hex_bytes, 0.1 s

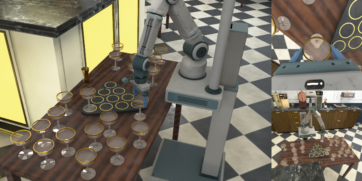R 32 879 1270, 0 100 -1, -49 0 87, 87. Base. Camera 1015, 1 54 84, 100 -1 0

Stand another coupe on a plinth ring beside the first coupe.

86B91B7DC800800800423800800800
